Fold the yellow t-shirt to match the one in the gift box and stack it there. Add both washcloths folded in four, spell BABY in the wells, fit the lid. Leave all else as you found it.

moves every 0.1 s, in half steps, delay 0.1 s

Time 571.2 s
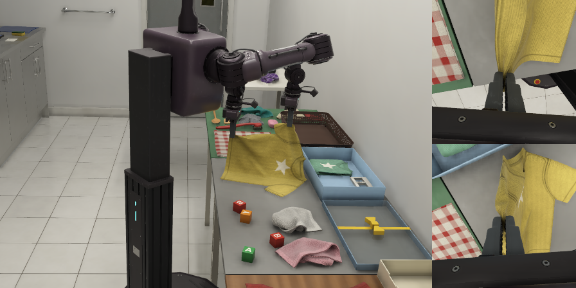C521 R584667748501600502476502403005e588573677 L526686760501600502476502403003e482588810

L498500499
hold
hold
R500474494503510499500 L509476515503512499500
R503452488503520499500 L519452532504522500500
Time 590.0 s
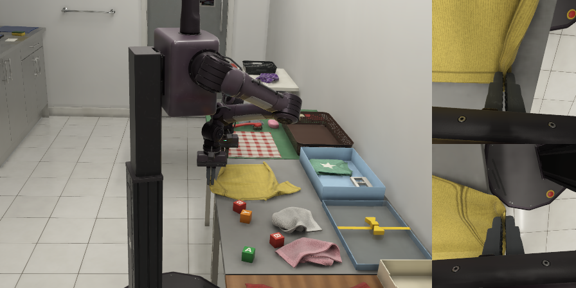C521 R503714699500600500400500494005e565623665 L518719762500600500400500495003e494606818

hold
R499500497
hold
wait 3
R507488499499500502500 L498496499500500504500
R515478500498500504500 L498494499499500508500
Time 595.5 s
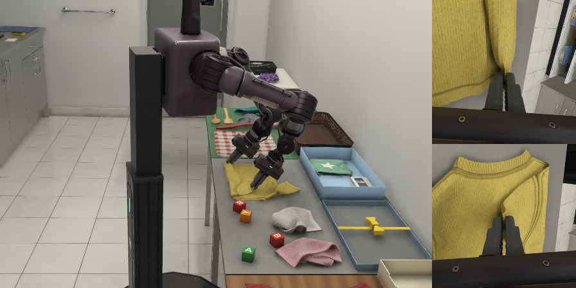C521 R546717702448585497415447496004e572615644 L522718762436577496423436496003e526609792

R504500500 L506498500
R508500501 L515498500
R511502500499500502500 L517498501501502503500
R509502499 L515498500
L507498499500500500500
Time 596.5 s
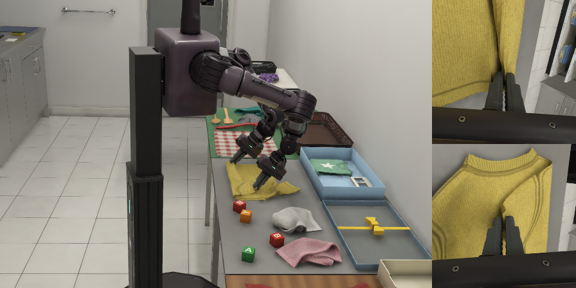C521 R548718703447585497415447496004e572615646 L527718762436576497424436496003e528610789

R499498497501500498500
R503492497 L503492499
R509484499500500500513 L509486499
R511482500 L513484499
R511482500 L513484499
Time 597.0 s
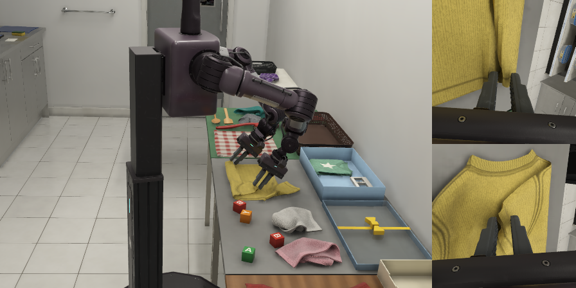C521 R550716703447585497415447495017e572614645 L528716762436576497424436496016e528609789

R511482500 L513484499
R511478500500500500503 L513480501500500500504e512480487
R511466500 L513466501e513464490
R512450498 L513452499501500498506e513452495
R512444498 L515446500e510456497
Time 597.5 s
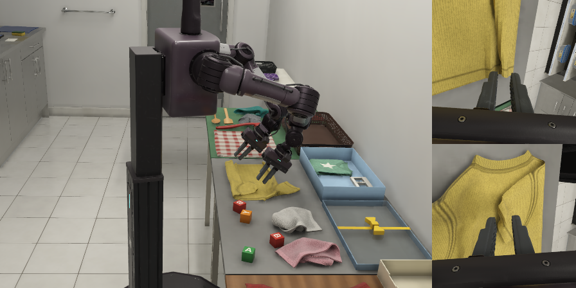C521 R553709703447585497415447495020e574610645 L533710762436577496423436496016e530603788

R511448500 L513448501e510462496
R506466500 L506468500e509478493
R501488498500500500503
L498500499
R498500499
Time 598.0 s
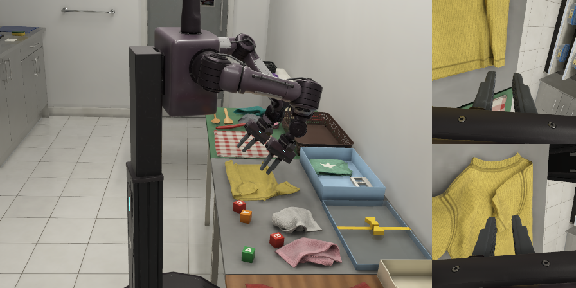C521 R556700703447585497415447495020e575604642 L535701763436577497423436496022e531594788

hold
R498498499500500500503
hold
hold
R521500502501500487504 L519498501502500486504
R545500507502500475508 L540498501501500470509
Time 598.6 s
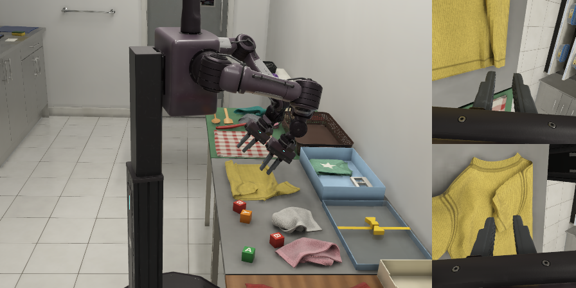C521 R556700703448585497415448495023e575604643 L536701762437578497422437496022e531595788

R555498509501500470500 L549498501502500464500
R555498509501500470513e504478506 L550498503503500462513
R555500508501500470500e503476508 L550496503503500462500
R557498508502500468504 L551494502502500464504
R555498508502500468500 L552494500502500464500
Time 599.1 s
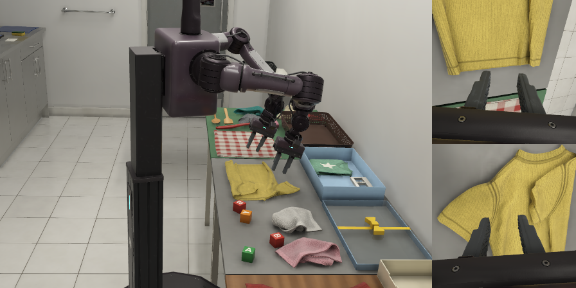C521 R572700706473596498404473495040e576599643 L550701763467594499406467495039e525589797

R553500507503500471504 L549496501502500464505
R555496508503500471500 L551494502501500461500e482486518
R553496509502500473500 L549494503502500464500e482490518
R530498506501500483500 L528496501500500478500e489498511
R509498499 L507498499
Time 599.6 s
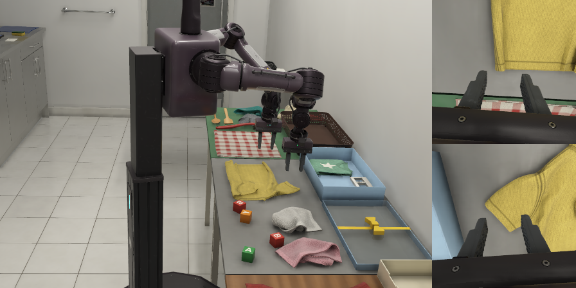C521 R586700708499600500400499494044e576596643 L563700764499600500400499495044e520585803

R501496498
hold
hold
hold
R500518500500500500495 L497516501502500501497
R504538502501500498491e496514509 L496536505502500501493e506534496
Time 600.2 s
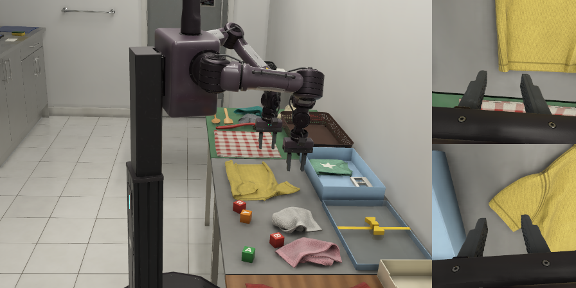C521 R587700708500600500400500494044e576596643 L564700764500600500400500495044e519585803

R503546503e496524520 L498544506e499548502
R503542503500502500486 L497542507501498498497e494548504
R501542503 L495542507
R503540503 L496540505
R500532500 L497532501
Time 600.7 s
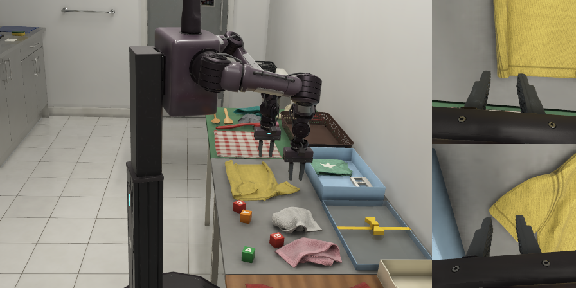C521 R588711709500600500400500495030e575602648 L564711766500600500400500494035e519595803

R501522498 L498524499
R499516497 L501520498
R498516499 L498520499e502520494
R498518499 L498518499e500526496
R498516499 L498516499e497526497
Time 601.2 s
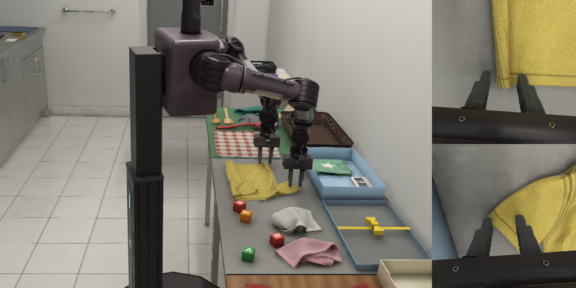C521 R589719709500600500400500495030e574607650 L564719766500600501400500494035e520602802

L498510499
R497502497
hold
hold
R498498499 L499498497500500500466
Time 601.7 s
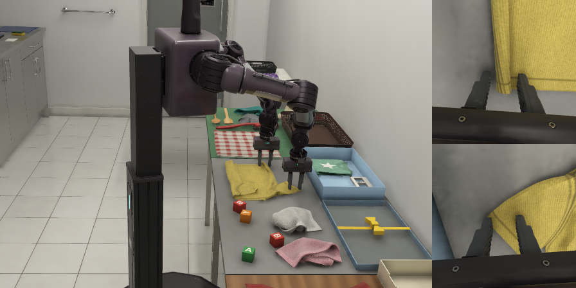C521 R589721709500600500400500495030e574607650 L564721766500600500400500494035e519604802

hold
hold
hold
hold
L498498499
hold
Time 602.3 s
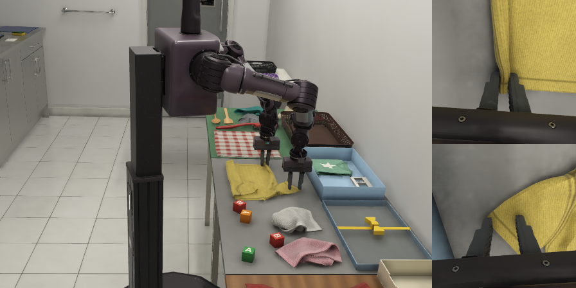C521 R589721709500600500400500495030e574607650 L564721766500600500400500494005e519604802

hold
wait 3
R499502497
R499504497
R498506499
R498506499
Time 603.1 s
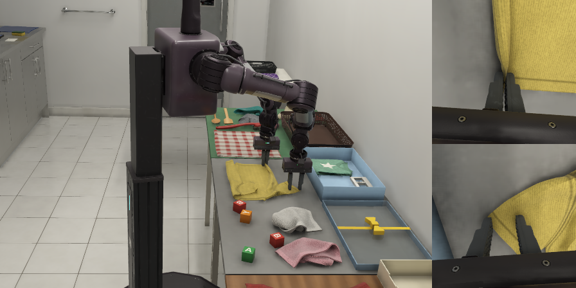C521 R589721709500600500400500495030e574608651 L564721766500600500400500494003e519604802

hold
R498506499
hold
hold
R498504499
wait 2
R496504498500500500496
hold
R499504497500500500496
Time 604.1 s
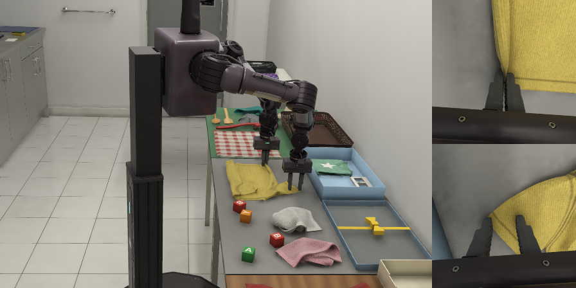C521 R589722709500600500400500495030e574608651 L564721766500600500400500494003e519604802

hold
R496504498500500500497
R496504498500500500490
R496504498500500500490
R496504498500500500490
hold
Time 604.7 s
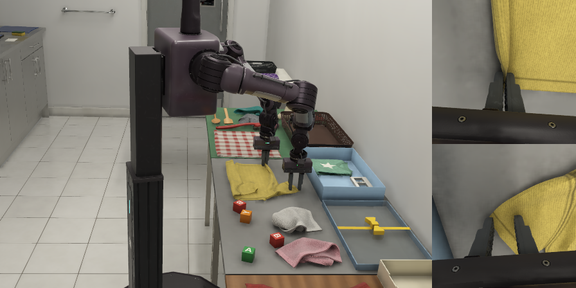C521 R589722709500600500400500495025e574608651 L564721766500600500400500494003e519604802

R497504497500500500508
hold
hold
R497504497500500500495
hold
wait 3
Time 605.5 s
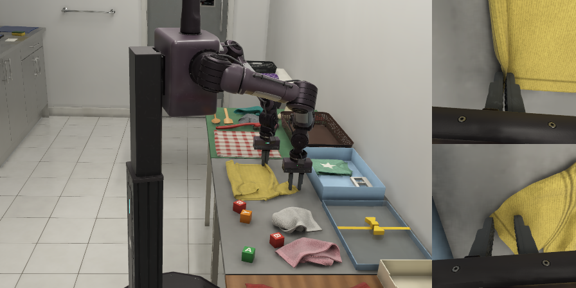C521 R589722709500600500400500495026e574608651 L564721766500600500400500494003e519604802

hold
R497504497500500500496
hold
hold
hold
R499506497500500500495
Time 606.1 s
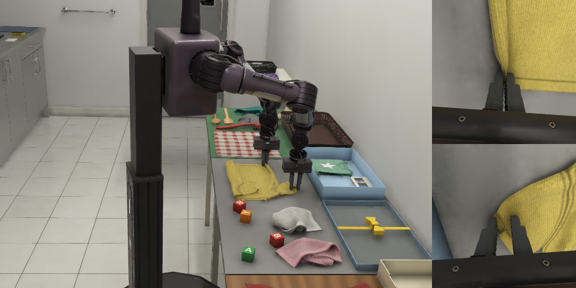C521 R589722709500600500400501495018e574608651 L564721766500600500400500494003e519604802

hold
R497504497
hold
R497504497500500500497
hold
R497504497500500500497
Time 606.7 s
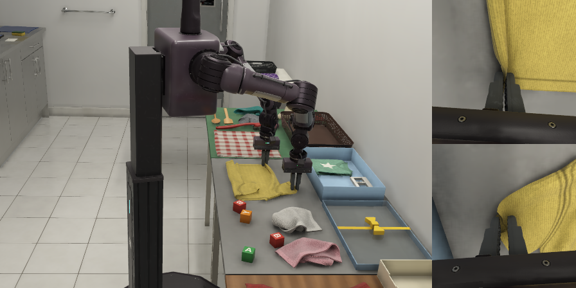C521 R589722709501600500400501495010e574608651 L564721766500600500400500494003e519604802

hold
R499504497500500500504
hold
R497506497500500500495
hold
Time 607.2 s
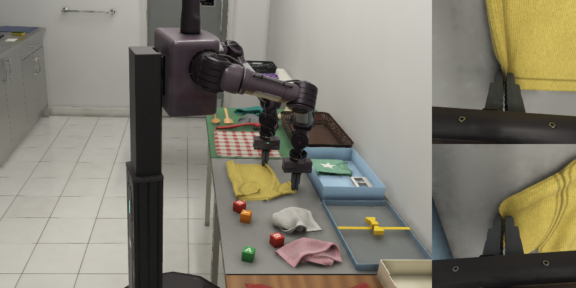C521 R589722709501600501400501495004e574608651 L564721766500600500400500494003e519604802

R497504497
hold
hold
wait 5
R495494496 L498496499501500498500
R489482495499500497500 L496494498500500494500
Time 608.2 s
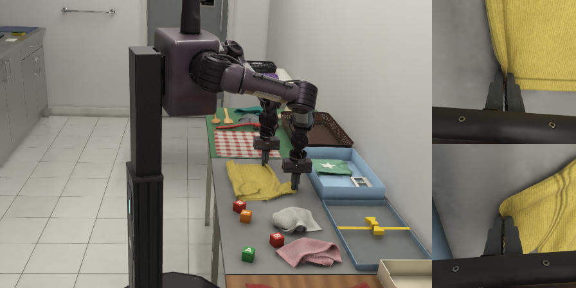C521 R589722709501600501400501495002e574608650 L564721766500600500400500494003e519604802

R486474497 L496492498500502494500
R486472497499500497500 L496492498500502494500
R488472497500502496500 L499492497500500494500
R489474495 L497494497500500494500
R488474497501500498500 L496492498500500494500
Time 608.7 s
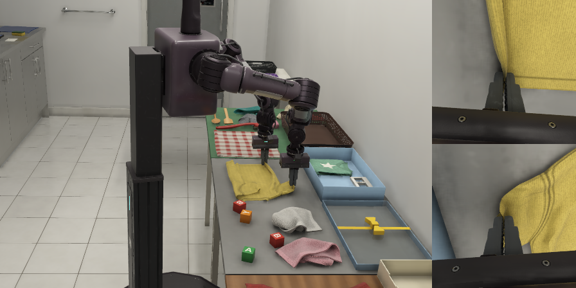C521 R586716709503600500400503495002e575605648 L563720766505600501400505495003e517603804

R487474499501500498500 L496492498500500494500
R484476498500500496500 L496494498499500491500
R478478495500500496500 L494496498500500489500
R474478496500500494500 L492494499501500487500
R476478496500500494500 L492494499501500487500
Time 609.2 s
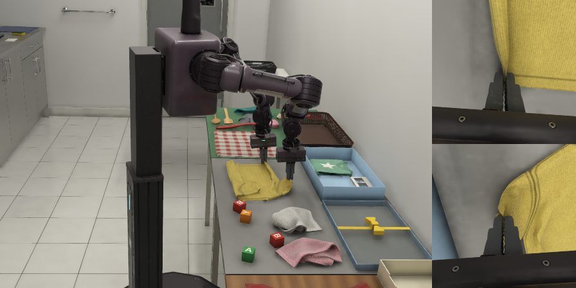C521 R582709708506600500400506495002e575602645 L563718766512599501401512495003e514602807

R476478496500500494500 L492494499500500489500
R476480496500500496500 L492494499500500489500
R476480496500500496500e501486507 L494494498501500487500
R476480496500500494500e502484505 L494494498501500487500
R471484497500500494500e501494503 L493494497501500487500
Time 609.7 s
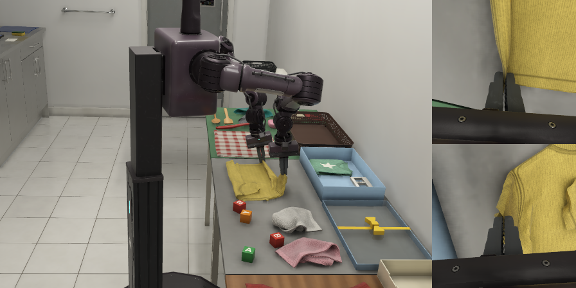C521 R576704708512599500401512495002e576599644 L561717766523597501403523495003e508601811

R467492495500500494500 L492496499501500487500
R467494497500500494500 L492498499501500487500e476512512
R467494497500500494500 L493498497501500487500e471518514
R467494497501500492500 L494496500501500487500
R467494495499500491500 L492496499502500486500
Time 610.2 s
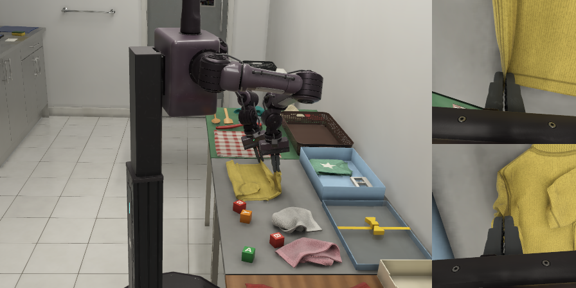C521 R568701708518598501402518495002e576598645 L559716766534594502406534495003e502603815

R467494495499500493500 L493496497502500486500
R467496495500500494500 L491498496501500487500e475512509
R468504498500500494500 L493500497500500489500e474512511
R471510497500500494500 L493500497500500489500e475514507
R471514497501500492500 L492500499501500487500e474516506
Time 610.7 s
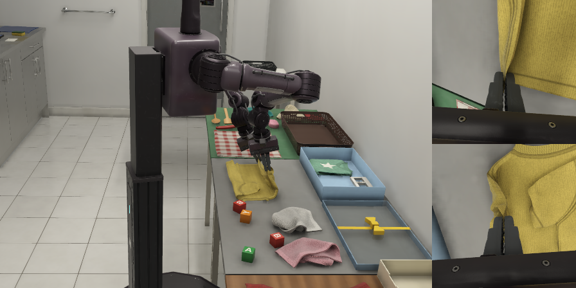C521 R559700707524597501403524495002e575600650 L557716765545589502411545495003e495606817

R471514497501500492500 L492500499501500487500e476514505
R469514496500500494500 L493502497500502489500e481512503
R472512495500500494500e493502538 L493502497500500489500e480512502
R472514495501500492500e491492548 L490502498500500489500e482514501
R473514498501500492500e489502543 L492500499502500490500e484512502
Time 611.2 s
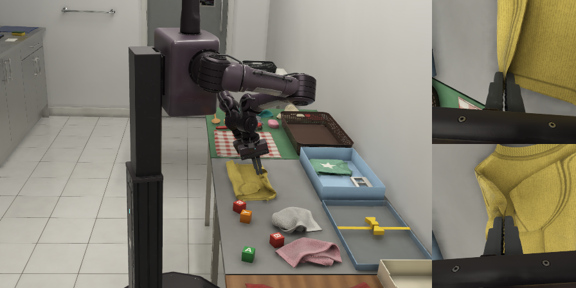C521 R551705707531595501405532495002e573603661 L555717765554584503416554495003e488610819

R476518496500500494500e487516531 L494500500502500490500e485512500
R480522496500500494500 L494500498501500492500
R483524495500500494500 L494502498500500494500e487512499
R483522495500500494500 L494502498500500494500e487514499
R482522497500500494500 L493502497500500494500e487514499
